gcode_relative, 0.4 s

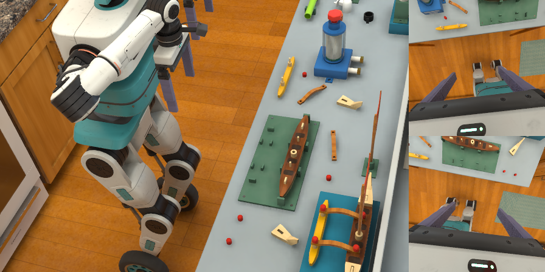R 318 -189 323, 0 0 -100, 0 -100 0, 128. L 280 112 318, 0 0 -100, 0 -100 0, 128. Base. Camera 862 -1246 1368, -30 62 -72, 95 30 -14

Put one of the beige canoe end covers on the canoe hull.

M100 (base) 85.6 0.0 0.0
